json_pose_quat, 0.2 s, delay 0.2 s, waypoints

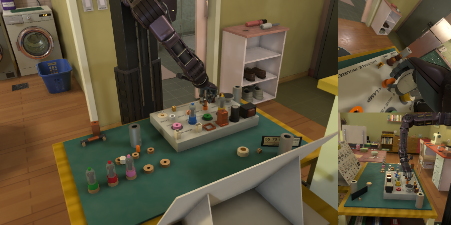R 414 -116 91, 1 1 -100, 6 100 1, 18, tips 12 24 105, 20 55 106, 5 55 106, -8 33 53, -18 33 48. Base. Camera 999 -1020 640, -58 66 -49, 76 64 -4
{"arm": {"position": [0.414, -0.116, 0.091], "rotation": [0.006, 0.031, 1.000, 0.003], "gripper": 0.018, "thumb": [0.012, 0.024, 0.105], "index": [0.020, 0.055, 0.106], "middle": [0.005, 0.055, 0.106], "ring": [-0.008, 0.033, 0.053], "little": [-0.018, 0.033, 0.048]}, "base": [0.000, 0.000, 0.000]}

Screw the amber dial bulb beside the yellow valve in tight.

{"arm": {"position": [0.413, -0.117, 0.091], "rotation": [0.004, -0.395, 0.919, 0.001], "thumb": [0.012, 0.025, 0.105], "index": [0.020, 0.054, 0.106], "middle": [0.005, 0.054, 0.105], "ring": [-0.008, 0.033, 0.054], "little": [-0.018, 0.033, 0.049]}}
